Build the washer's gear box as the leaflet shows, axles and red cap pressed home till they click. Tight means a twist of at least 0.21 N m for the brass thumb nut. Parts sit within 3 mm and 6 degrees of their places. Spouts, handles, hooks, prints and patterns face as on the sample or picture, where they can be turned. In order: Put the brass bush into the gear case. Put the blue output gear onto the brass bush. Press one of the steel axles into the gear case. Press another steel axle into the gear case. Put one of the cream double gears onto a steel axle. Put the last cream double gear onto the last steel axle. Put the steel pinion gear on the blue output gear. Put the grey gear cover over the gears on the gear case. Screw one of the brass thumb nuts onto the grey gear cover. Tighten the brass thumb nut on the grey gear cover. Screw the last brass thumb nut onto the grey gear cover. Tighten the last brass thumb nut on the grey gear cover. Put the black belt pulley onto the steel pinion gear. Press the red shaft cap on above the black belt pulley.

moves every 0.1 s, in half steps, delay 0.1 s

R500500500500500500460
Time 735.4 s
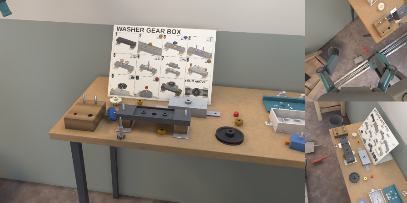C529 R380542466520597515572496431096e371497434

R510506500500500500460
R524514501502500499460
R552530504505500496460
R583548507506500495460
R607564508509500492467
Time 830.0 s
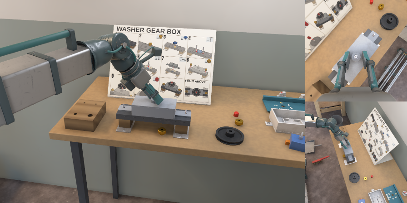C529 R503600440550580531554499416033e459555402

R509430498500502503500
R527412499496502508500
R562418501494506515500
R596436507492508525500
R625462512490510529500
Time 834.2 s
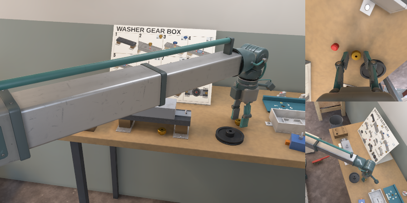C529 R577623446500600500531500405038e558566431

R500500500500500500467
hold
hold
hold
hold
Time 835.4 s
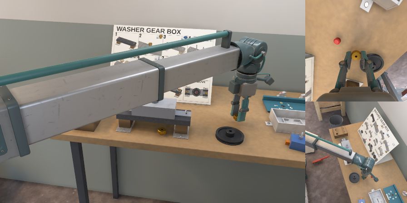C529 R573617446500600500532500405026e554560430

R368444473500486500500
R359446472498484501500
R359448472498484501500
R365448473498486501500
R380456476500488500500
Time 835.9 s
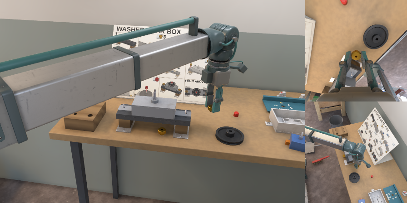C529 R548606441500600500541500409026e529550424

R401470480500490500500
R433492487
R461508493
R482514497
hold
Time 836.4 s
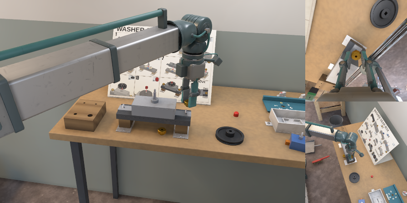C529 R530601437500600500547500412026e512546420

R497504500500498500500
hold
hold
hold
hold
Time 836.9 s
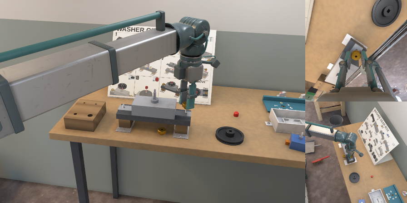C529 R529602437500600500548500412026e511547420

R500502500
R500506500501500502500
R500510500
R502512499
R502514499
R500514500
R500514500
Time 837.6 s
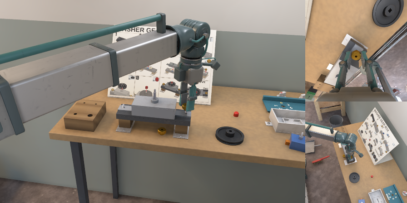C529 R529604437500600500548501412026e511549419

R500514500
hold
R500506500
R500502500
hold
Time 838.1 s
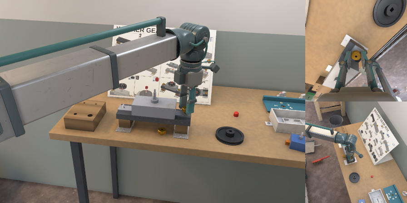C529 R529606437500600500548501412026e511551419

hold
R500500500500546500500
R500500500500592500500
R500500500500628500500
R500500500500642500500
R500500500500646500500
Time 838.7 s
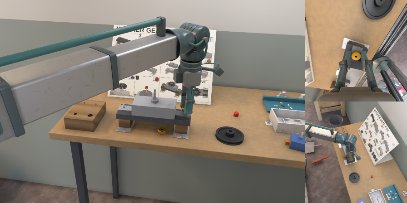C529 R529606437500600500512501401026e511551419

R500500500498648501500
R500500500498650501500
R500500500498650501500
R500500500498650501500
R500500500498650501500
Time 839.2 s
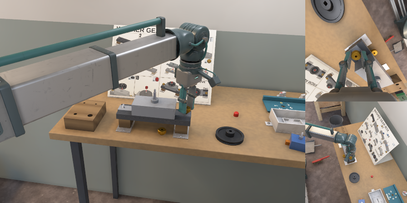C529 R529606437500600500422500437026e511551419

R500500500498650501500
R500500500500650503500
R499500498500650503500
R499500498500650503500
R499500498500650503500
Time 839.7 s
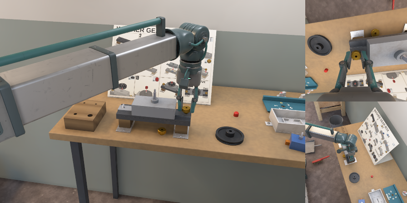C529 R529606437500600500406500534026e511551419

R499500498500650503500
R499500498500650503500
R499500498500650500500
R499500498500650500500
R499500498500650500500
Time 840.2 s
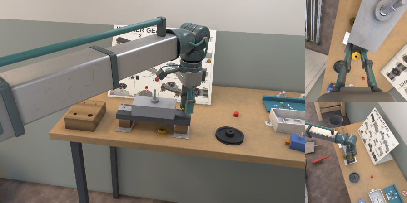C529 R529606437500600500480500598026e511551419

R499500498500652500500
R500500500498652501500
R500500500498650501500
R500500500498650501500
R500500500498650501500
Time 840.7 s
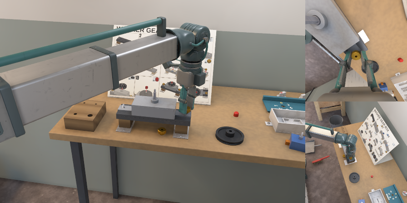C529 R529606437499600500574500567026e511551419

R500500500498650501500
R500500500498650501500
R500500500498642501500
R500500500498604501500
R500500500500560500500
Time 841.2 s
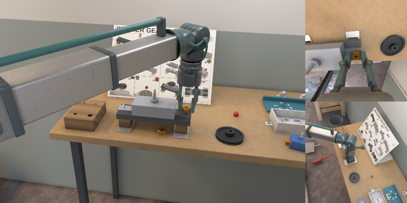C529 R529606437500600500596500472026e511551419

R500500500500526500500
R500500500500510500500
hold
hold
hold
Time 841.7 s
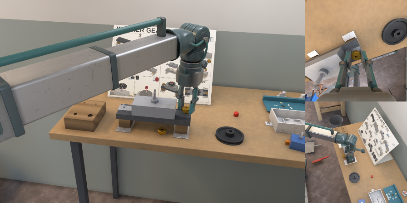C529 R529606437499600500585500448026e511551419

R500500500500500500510
R500500500500500500506
hold
hold
R500500500500492500500
R500500500502454499500
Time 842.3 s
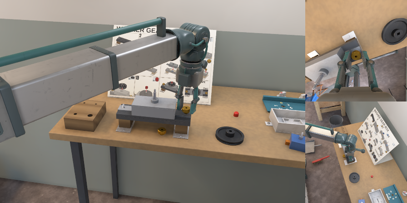C529 R529606437500600500585500448033e511551419

R500500500502410499500
R500500500500376500500
R500500500500360500500
R500500500500352500500
R500500500500350500500
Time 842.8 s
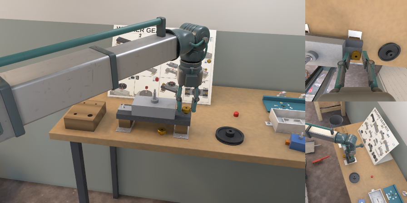C529 R529606437500600500599500512033e511551419

R500500500500350500500
R500500500500350500500
R500500500500350500500
R500500500500350500500
R500500500500348500500
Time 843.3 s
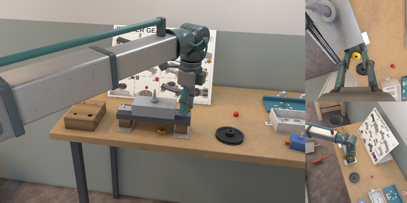C529 R529606437500600500540500591033e511551419

R500500500500348500500
R500500500500348500500
R500500500500350500500
R500500500500350500500
R500500500500350500500
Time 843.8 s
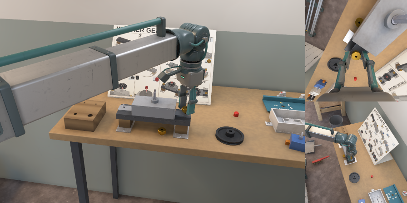C529 R529606437500600500442500581033e511551419

R500500500500350500500
R500500500500348500500
R500500500500348500500
R500500500500348500500
R500500500500350500500
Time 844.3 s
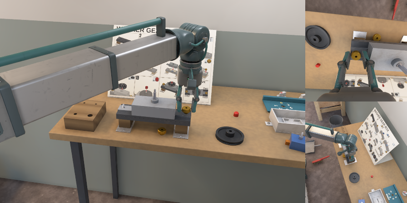C529 R529606437500600500400500491033e511551419

R500500500500350500500
R500500500500350500500
R500500500500350500500
R500500500501350502500
R500500500501348502500
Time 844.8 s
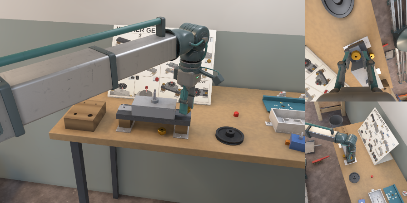C529 R529606437500600500456500410033e511551419

R500500500500348500500
R500500500502356499500
R500500500502396499500
R500500500500440500500
hold
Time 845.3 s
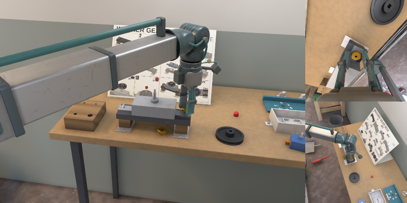C529 R529606437500600500545500410033e511551419

R500500500500490500467
hold
hold
hold
hold
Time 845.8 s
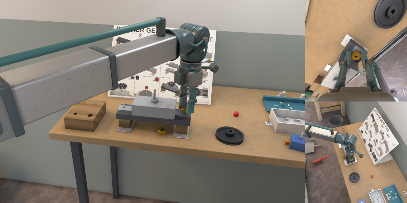C529 R529606437500600500551500414027e511551419

hold
hold
hold
R500500500500546500500
R500500500500592500500
R500500500500630500500
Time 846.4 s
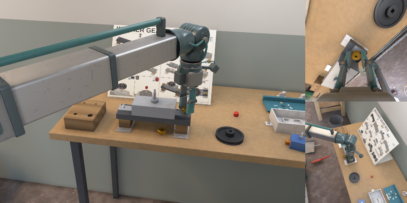C529 R529606437500600500547500412026e511551419

R500500500500644500500
R500500500500648500500
R500500500500650500500
R500500500500650500500
R500500500500652500500
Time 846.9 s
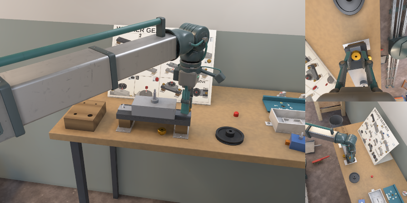C529 R529606437500600500456500410026e511551419

R500500500501652502500
R500500500501652502500
R500500500501650502500
R500500500498650501500
R500500500498650501500
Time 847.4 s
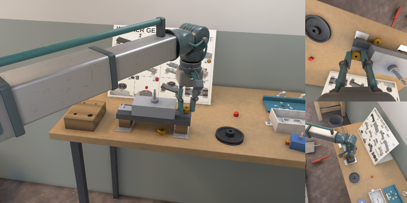C529 R529606437500600500400500492026e511551419

R500500500500652500500
R500500500501652502500
R500500500501652502500
R500500500501650502500
R500500500501650502500
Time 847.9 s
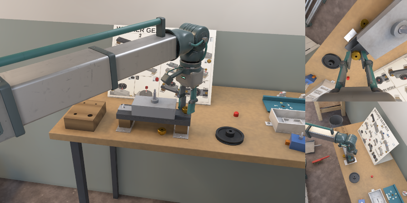C529 R529606437500600500442500582026e511551419

R500500500501650502500
R500500500501652502500
R500500500500652500500
R500500500500652500500
R500500500500652500500
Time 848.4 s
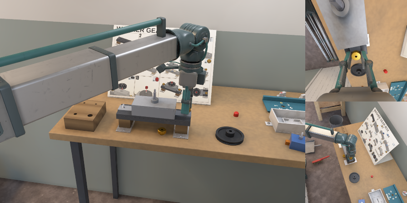C529 R529606437500600500541500591026e511551419

R500500500500650500500
R500500500500650500500
R500500500500650500500
R500500500500652500500
R500500500500644500500
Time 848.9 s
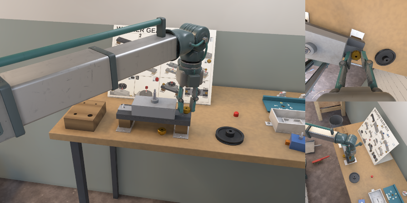C529 R529606437500600500599500512026e511551419

R500500500500606500500
hold
R500500500500526500500
hold
hold
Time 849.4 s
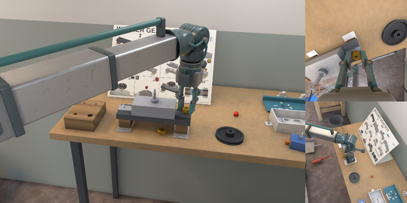C529 R529606437500600500586500449026e511551419

hold
R500500500500500500510
R500500500500500500506
hold
hold
R500500500500492500500
